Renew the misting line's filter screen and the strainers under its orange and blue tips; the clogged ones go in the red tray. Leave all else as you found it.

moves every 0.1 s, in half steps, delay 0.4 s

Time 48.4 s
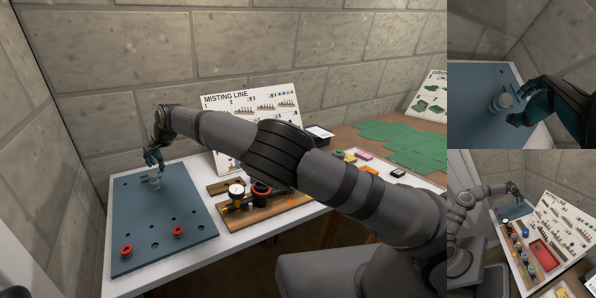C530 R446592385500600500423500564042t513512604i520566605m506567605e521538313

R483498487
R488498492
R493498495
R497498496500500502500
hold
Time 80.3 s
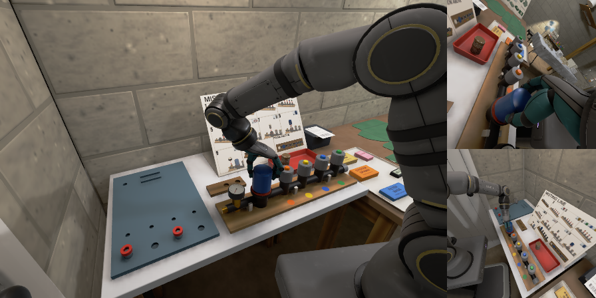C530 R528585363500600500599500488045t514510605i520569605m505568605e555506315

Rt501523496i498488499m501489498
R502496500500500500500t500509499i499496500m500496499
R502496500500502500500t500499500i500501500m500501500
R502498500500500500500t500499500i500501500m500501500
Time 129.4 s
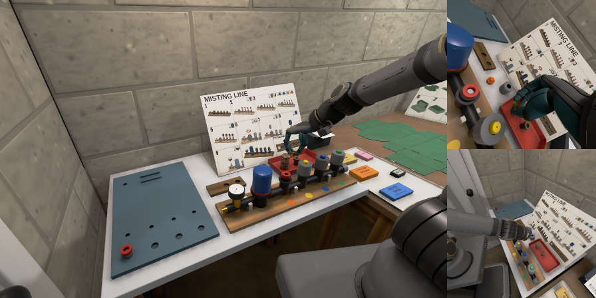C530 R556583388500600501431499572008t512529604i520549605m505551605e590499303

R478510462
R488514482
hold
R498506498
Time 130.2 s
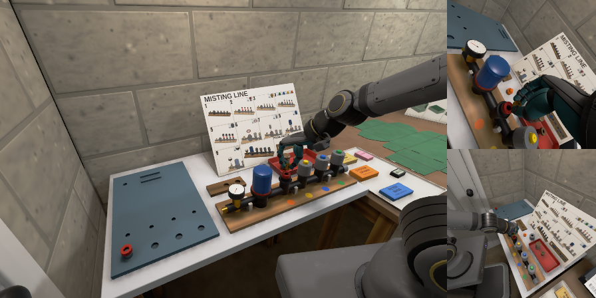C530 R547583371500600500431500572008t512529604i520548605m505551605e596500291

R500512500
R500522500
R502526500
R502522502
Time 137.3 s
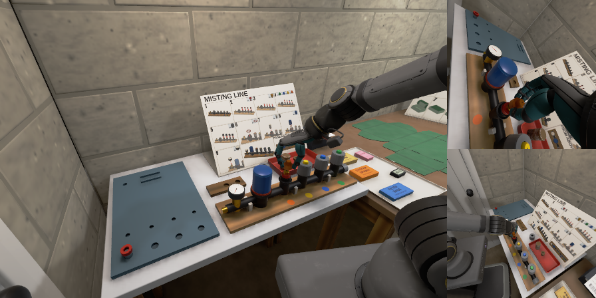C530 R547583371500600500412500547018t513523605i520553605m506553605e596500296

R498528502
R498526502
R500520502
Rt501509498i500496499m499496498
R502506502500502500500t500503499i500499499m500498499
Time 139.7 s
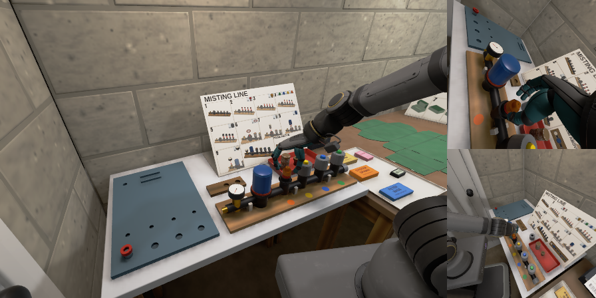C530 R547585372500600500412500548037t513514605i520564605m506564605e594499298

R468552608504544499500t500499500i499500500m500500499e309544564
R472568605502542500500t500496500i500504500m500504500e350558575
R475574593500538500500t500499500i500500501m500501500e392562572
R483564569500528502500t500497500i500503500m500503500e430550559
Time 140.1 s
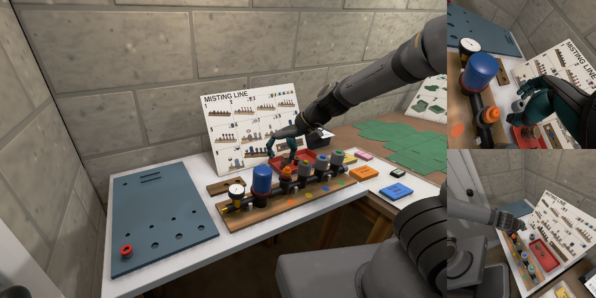C530 R543583382500600499421501561041t513513604i520566605m505566605e581498301

R490550543502520502500m500502500
R496534523
R498522511
R501512506
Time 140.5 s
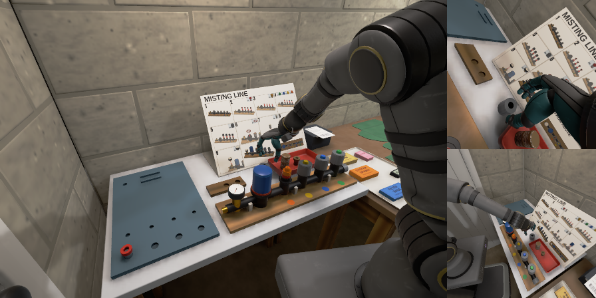C530 R538593398501600499436501577046t512510604i520569606m505569605e553506312

R501506504
hold
hold
hold
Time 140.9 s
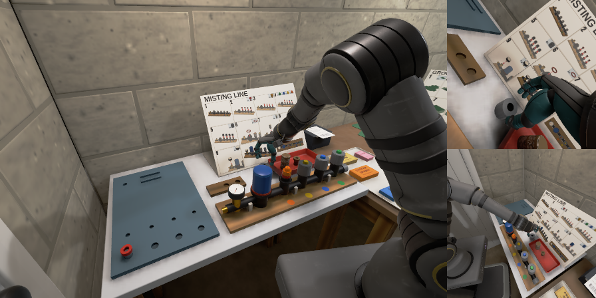C530 R537599403500600500441500581050t512508604i520570605m505570605e548510317

R502516500
R502530500
R502542500
R502544500
R502536502
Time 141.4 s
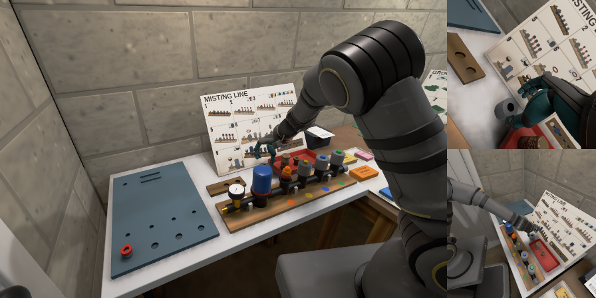C530 R537599403500600500441500581050t512508604i520571605m505570605e547511318

R502528502t500503500i500497500m500497500
R502518502t500509500i500491500m500492500
R502510500t500512500i500488500m500488500
Rt500512500i500489500m500489500
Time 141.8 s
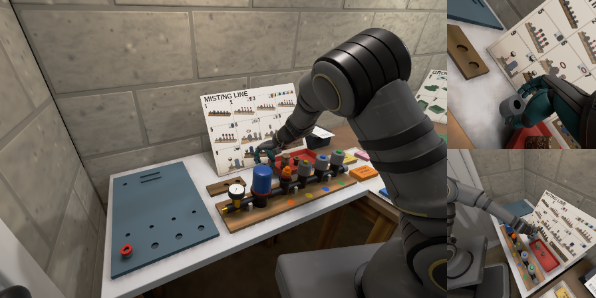C530 R537605403500600500441500581050t512508604i520571605m505570605e546513320

Rt500502500i500499500m500499500
Rt501508498i499498499m500498498
Rt502515497i499495499m500495498
Rt502516497i499494499m500494498
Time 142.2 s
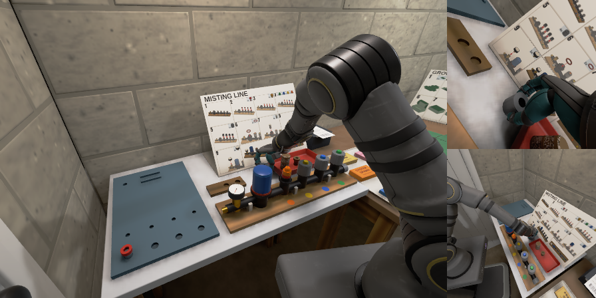C530 R537609403500600500441500581034t512516605i520562605m505562605e546514322

Rt501516496i499491498m500491498
R502490500i499490498
R502470500
R504440491t501516496i499491498
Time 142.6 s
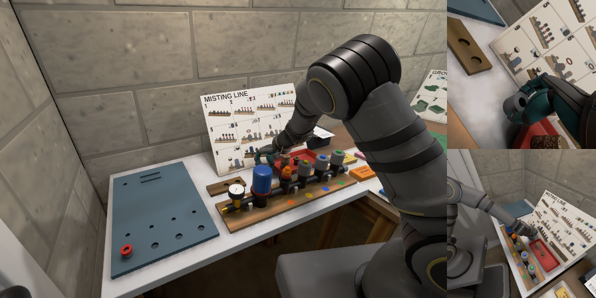C530 R537609403500600500441500581032t513517604i520562605m505562605e546514322

R508408476e531454441
R515390452e553440416
R521384431
R526400424
R525434432496502501500e601454425
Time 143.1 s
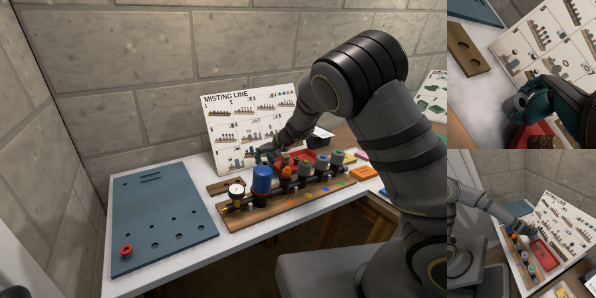C530 R537605403500600500441500581032t513517604i520561605m506562605e547512320

R521460443e541480437
R517470452e482500438
R513466455
R516460446
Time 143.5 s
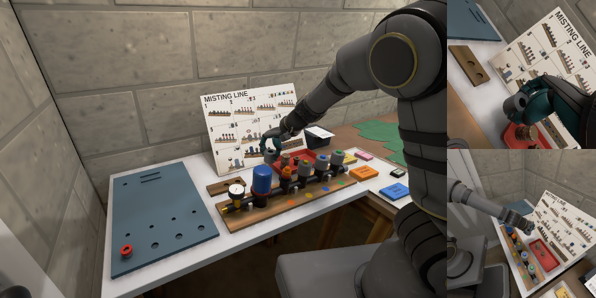C530 R540587394500600501441499581032t513517604i520561605m506562605e559502305

R521460433
R523468428
R519480439
R512496459
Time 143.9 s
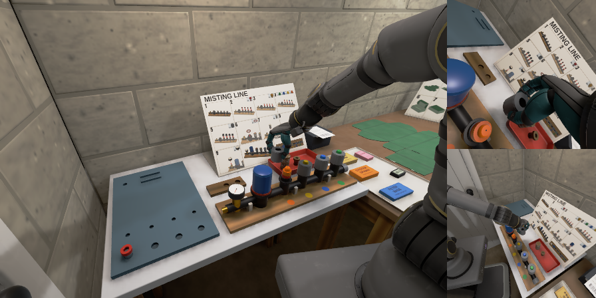C530 R543581385500600499442500582032t513517604i520561605m506562605e562500295

R508506478
R504508491
R504506497
R502504500
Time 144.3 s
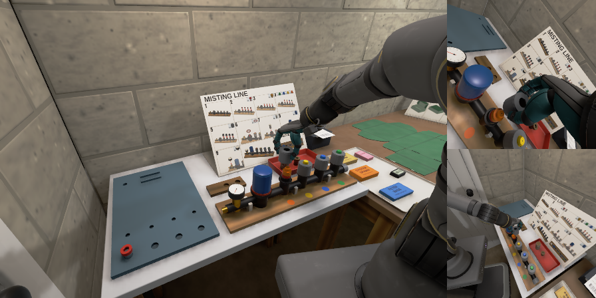C530 R546576374500600500442500582032t513517604i520561605m506562605e553504281

hold
hold
hold
R502516502t501520495i499491498m499490497
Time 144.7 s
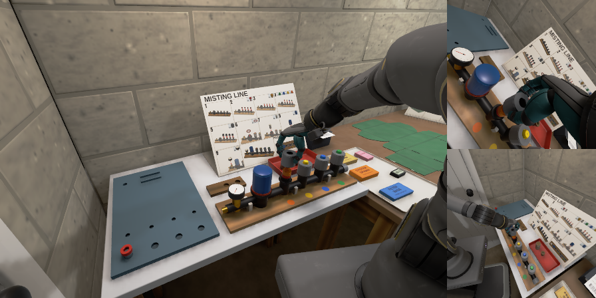C530 R547576371500600500442500581032t513517604i520561605m506562605e551505279

R502532502500498500500t502529490i499486496m499485495
R502548502t502530490
R500552502t502531489i498485496
R500552502m500484494e532482526
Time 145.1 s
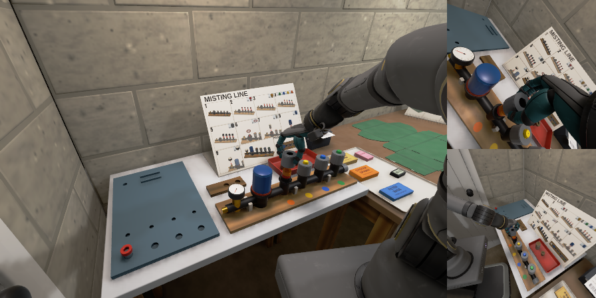C530 R547577371500600499442500582032t513517604i520561605m506562605e551505279

R500546502e534482526
R502540502
R502532500
R502528500
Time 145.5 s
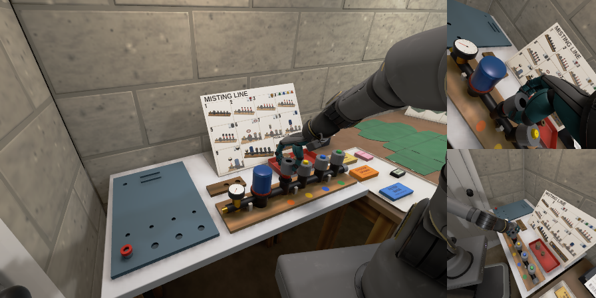C530 R547584371500600499441500581030t512518604i520560605m505561605e554504282

R502524500
hold
hold
hold
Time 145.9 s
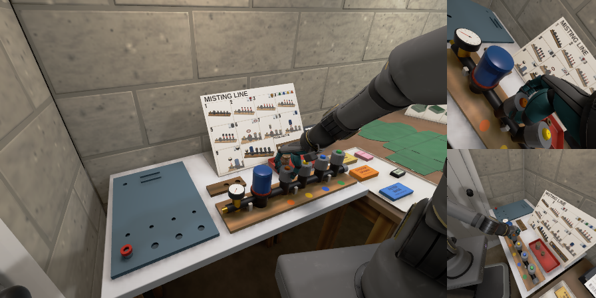C530 R547590371500600500441500581030t512518604i520560605m505561605e559501286

hold
R504510499
R504504499
R504500499
R504496499
R504496499
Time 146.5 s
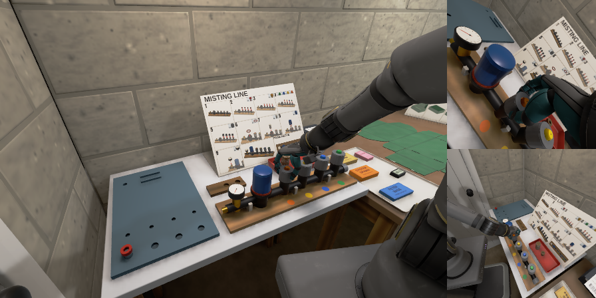C530 R547591371500600500441499581030t512518604i520560605m505561604e560501288

R504496499
R504496499500500500500
hold
hold
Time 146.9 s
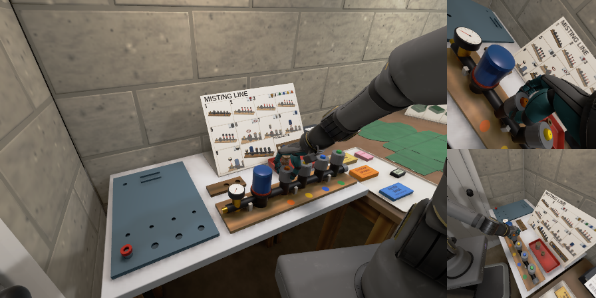C530 R547590371500600500441500581030t512518604i520560605m505562604e559501287

hold
R504498499t502516496i499492498m500492498
R504500499t500499500i500499500m500499500
Ri500501500m500501500
Rt500498500i500501500m500501500
R502500500t500498500i500502500m500501500
Rt500497500i500502500m500502500
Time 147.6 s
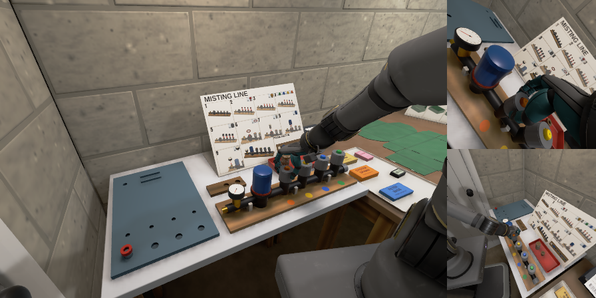C530 R547590371500600500441500581031t512518604i520561605m505562605e559501286

Rt500491500i500508500m500508500
Ri500509500m500510500
Rt501495500i500505500m500506500
Rm500499500
R502490502i500499500m500497500
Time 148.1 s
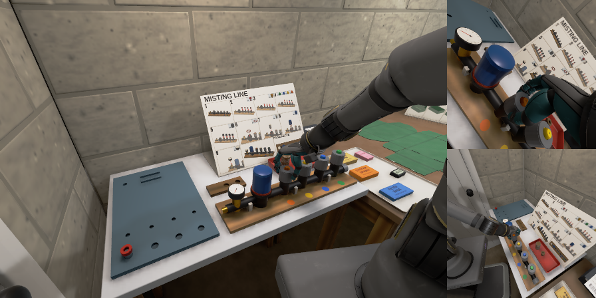C530 R547590371500600500441500581037t512515604i520564605m505565605e559501286

R502472502
R507450505
R518434509
R545436522
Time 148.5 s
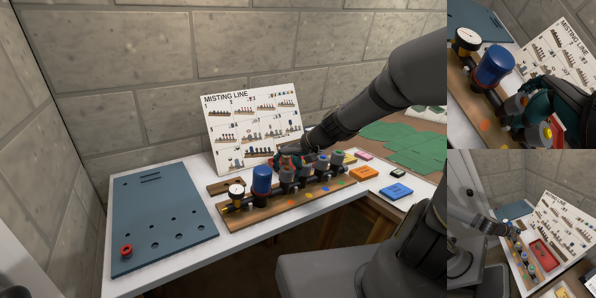C530 R547590371500600500441500581052t513508604i520571605m505573605e559501286

R578456535e522486530
R605478547e547476560
R621498554e568472576
R618506552e580476574
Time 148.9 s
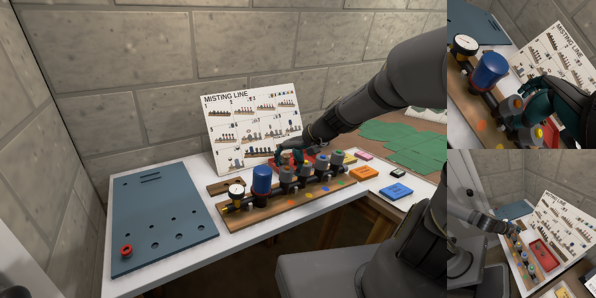C530 R548584371500600500441500581050t513508604i520571605m505571605e555503283

R605510547e588482562
R583510537e580488543
R558508525e562494526
R536506517
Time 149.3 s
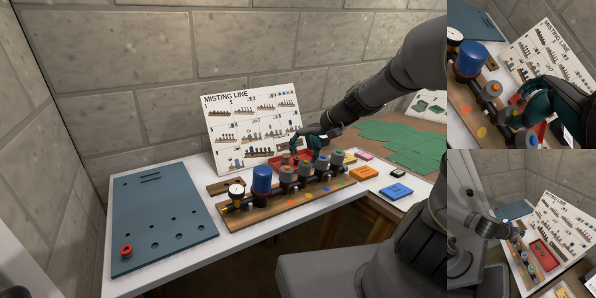C530 R562579378500600500441500581050t513508604i520571605m505571605e560500290

R520502510
R511502506
R507500503
hold
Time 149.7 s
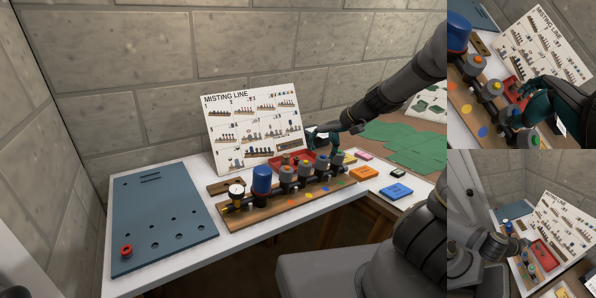C530 R576580384499600500441500581050t513508604i520571605m505571605e573498299

R502500502
hold
hold
R500514502
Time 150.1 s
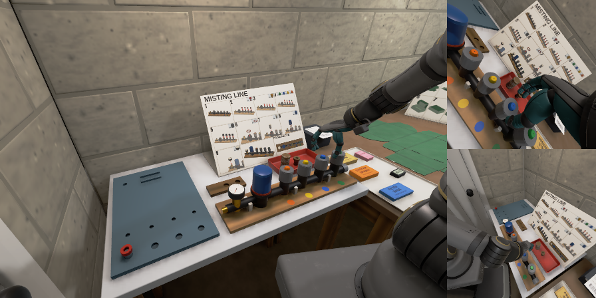C530 R579581385500600500441500581050t513508604i520571605m505571605e577498300

R498530502
R498542502
R498544502
R500536502
R500528502t500503500i500497500m500497500
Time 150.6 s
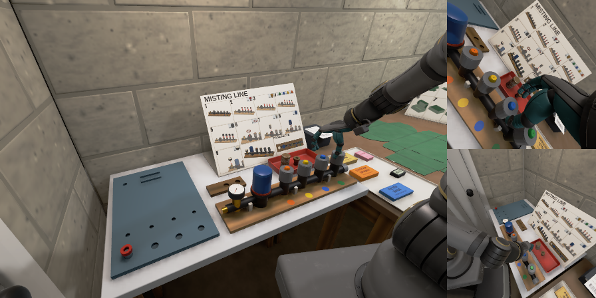C530 R579582385500600500441500581050t513508604i520571605m505571605e577498300

R500518502t500509500i500491500m500492500
Rt500512500i500488500m500488500
R500504500t500511500i500488500m500488500
R500502500t500503500i499499500m500499500
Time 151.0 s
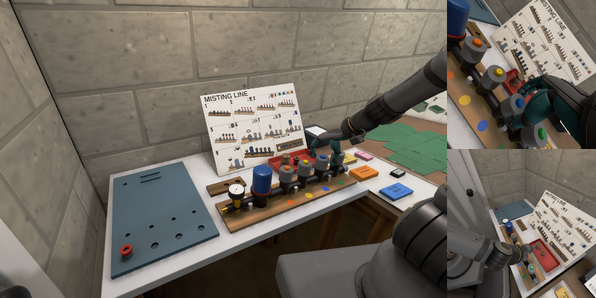C530 R579588386500600500441500581050t513508604i520571605m505571605e583498302

Rt501513497i499495498m500495497
Rt502525493i498489497m500490496
Rt503529490i498486496m499487495
Rt503530490i498483496m499485495
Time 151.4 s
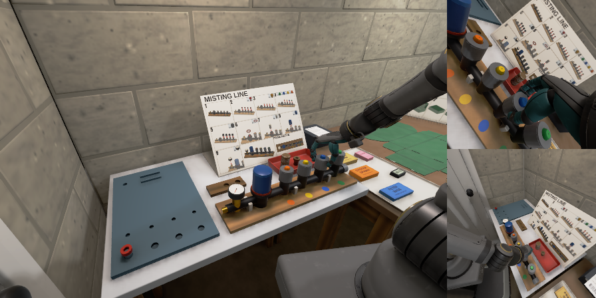C530 R579590386500600500441500581033t513516605i521562606m505561606e586499303

R500494502m500484495
R500484502
R500464502m500485495
R500438502
R502428500
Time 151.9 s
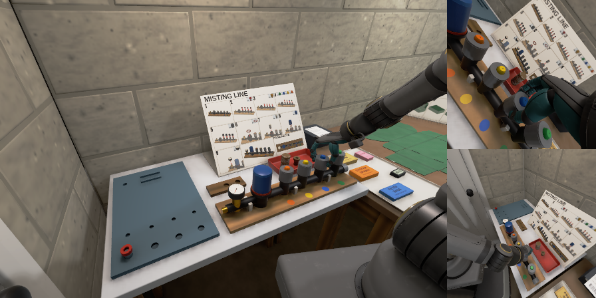C530 R579590386500600500441500581031t512518604i520562605m504561605e586499303

R502432502
R502450500
hold
hold
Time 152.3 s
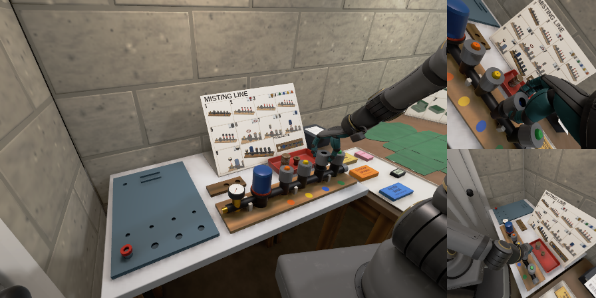C530 R579584386500600500441500581031t512518604i520561605m505561605e581498302

hold
hold
R483492505500504500500t504528490i498485496m500486495e493500493
R462488512500510500500t503525492i498487497m500488496
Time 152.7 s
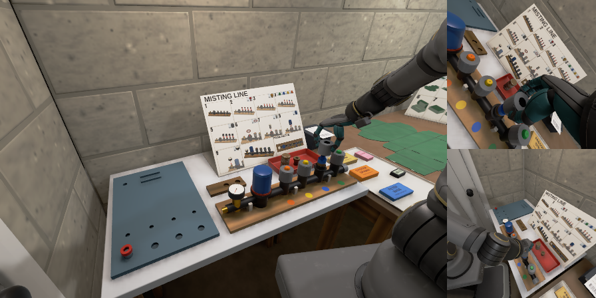C530 R579576386500600500441500581030t512518604i520561605m505561605e573498299

R427496523500518500500t503522493i498488497m500489496
R400510530500524500500t502520495i498489498m501490497
R382528533500528500500t501519495
R374536535502528500500t501518495i499490498m501491497
R376542535502528502500m500492498e464508525
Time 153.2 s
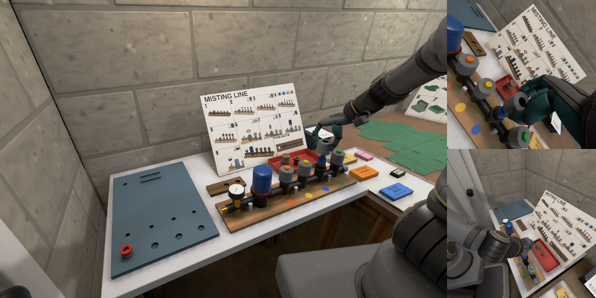C530 R577575386500600500443500582031t513518604i520561605m504561605e572498298

R379548536502528502500t501517496e431520530
R383560535502528502500i498491498e394534533
R382574533500526500500
R390586530500524500500
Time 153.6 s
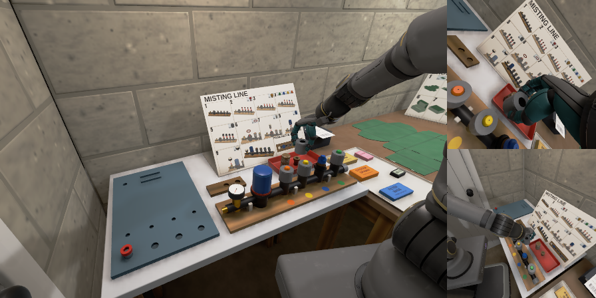C530 R560579391501600499455501589031t513517604i520562605m505561605e568499298

R401598526500522502500
R426596519500518502500
R456588513500512502500
R479566506
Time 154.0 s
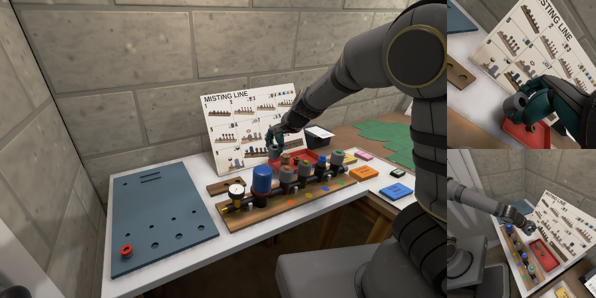C530 R541587396501600500469500595031t513517604i520561605m505561605e554503303

R495546503
R500528502
R502516502t500515497i499492499m500493498
R502508502t500507499i499496499m500497499
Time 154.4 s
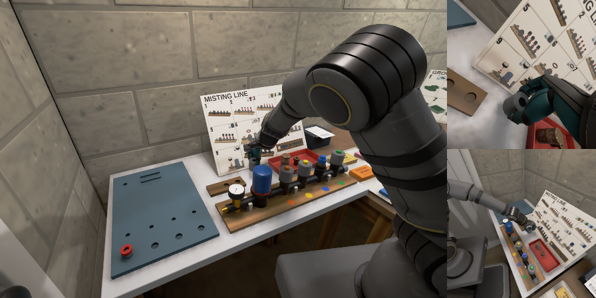C530 R527602399500600500479500598032t513517604i520561605m505561605e540513309

Rt500499500i500501500m500501500
hold
Rt500499500i500502500m500502500
Rt500498500i500502500m500502500
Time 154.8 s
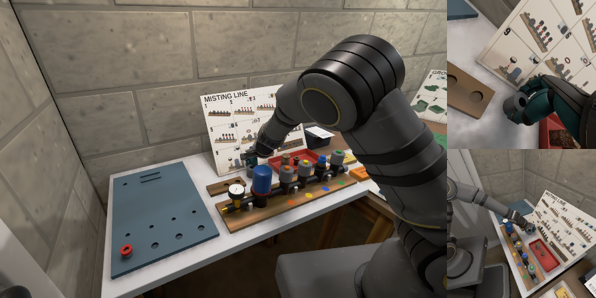C530 R526608400500600500480500598032t513517604i520561605m505561605e540514313

Rt500496500i500504500m500504500
Rt500492500i500507500m500508500
Rt500494500m500506500
hold
Rt500499500
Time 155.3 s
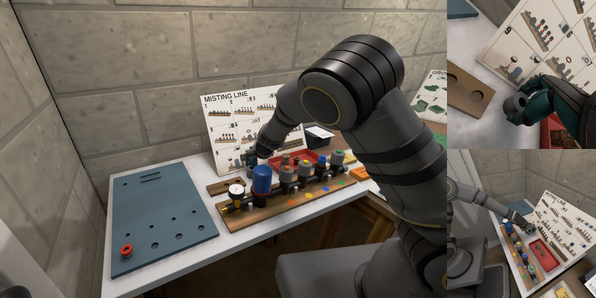C530 R526609400500600500480500598037t513514605i520564605m505564605e540514313

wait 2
R500480500
R504460499t500501500m500499500
R519434494i500499500m501500500e502486459
R541420490t500502500i500498500m500499500
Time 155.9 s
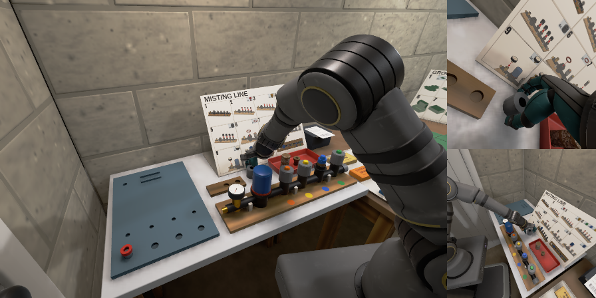C530 R526609400500600500480500598050t513508605i520571605m505570605e540514313

R568416483t500505500m500498500
R593420476t500502500i500498500
R611428472t500503500m500498500
R618434469t500507499i499495500m500495499
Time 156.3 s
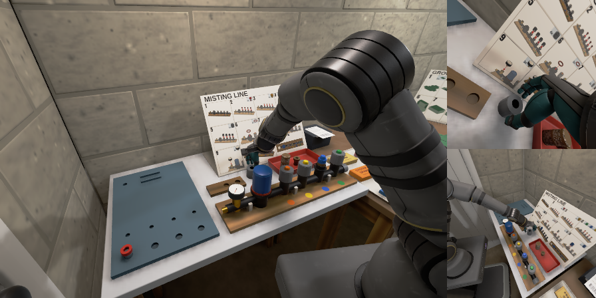C530 R527602400500600500480500598049t513508605i520570605m505570605e540513310

R622440468t500501500i500499500m500499500e575462457
R626446465t500506499i500496499m500496499e561474455
R628454465t500499500i500499500m500499500
R628460465t499500500i500498500
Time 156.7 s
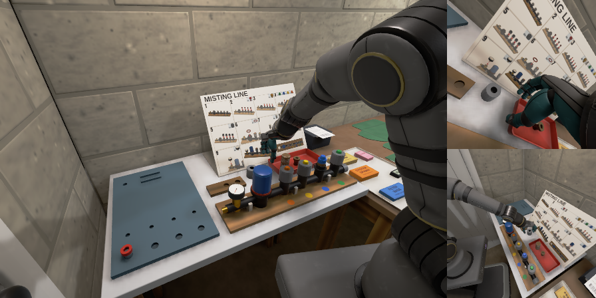C530 R541589396500600501480499598044t513512605i520568605m505568606e549506303

R618470469t500502500i500498500m500499500
R603482474t500499500i500500501m500501500
R576496481t500499500i500499500m500499500
R551508488t500499500
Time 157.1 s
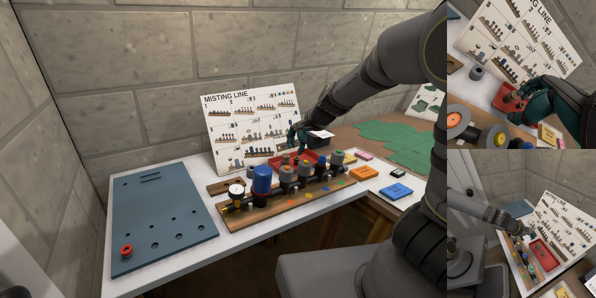C530 R561581391500600500480500598036t513516604i520565605m505564605e560500296

R527512493m500499500
R514512497
Ri500501500
R502504502
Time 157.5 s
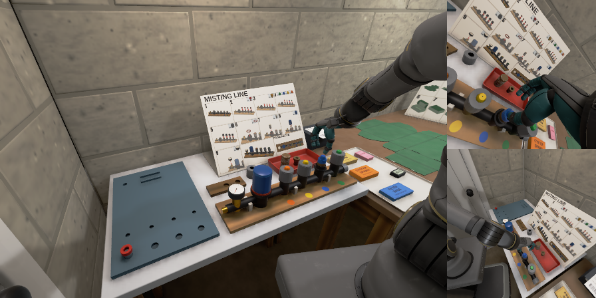C530 R577578386500600500480500598036t513515604i520564606m505564605e563500293

hold
R500502502
hold
hold
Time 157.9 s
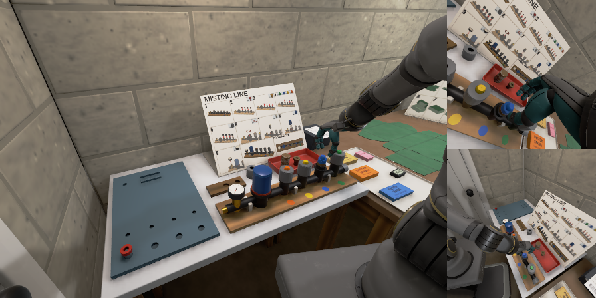C530 R579580386500600500480500598036t513515604i520563605m505563605e564499294

hold
R500512500
R500526500
R500536500
R502536500
R502528500
R500520502t500502500i500497500m500498500
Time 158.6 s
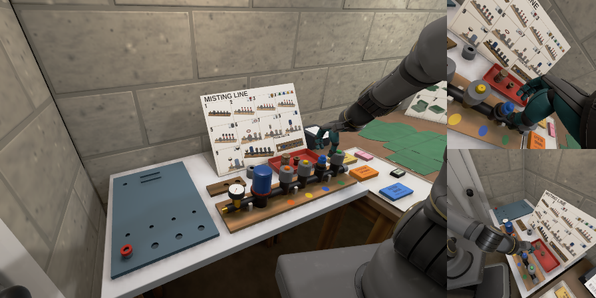C530 R579580386500600500480500598036t513515604i520564605m505563605e565499294

R500514502t500508500i500492500m500492500
Rt500507500i500493500m500494500
Rt500505500i500498500m500499500
Rt500499500i500498500m500499500
